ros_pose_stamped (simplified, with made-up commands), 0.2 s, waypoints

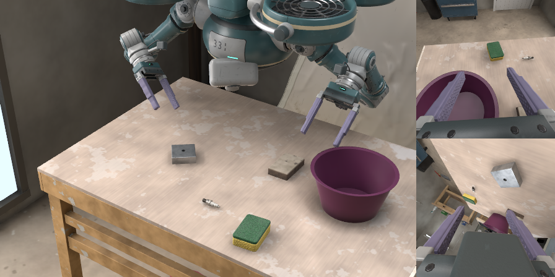R 313 -88 156, 30 75 -59, -92 6 -39, 80. L 292 389 209, 78 -6 -63, -2 -100 6, 80. Camera 1592 955 1074, -69 -49 -53, -57 82 -1
right_pose: {position: {x: 0.3126, y: -0.0883, z: 0.1559}, orientation: {x: -0.668, y: 0.589, z: 0.155, w: 0.428}}
right_gripper: {position: 0.0800}
left_pose: {position: {x: 0.2923, y: 0.3888, z: 0.2093}, orientation: {x: 0.902, y: 0.002, z: 0.431, w: 0.033}}
left_gripper: {position: 0.0800}

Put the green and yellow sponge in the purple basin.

right_pose: {position: {x: 0.3125, y: -0.0883, z: 0.1489}, orientation: {x: -0.668, y: 0.589, z: 0.155, w: 0.427}}
left_pose: {position: {x: 0.2923, y: 0.3887, z: 0.2023}, orientation: {x: 0.902, y: 0.002, z: 0.431, w: 0.033}}
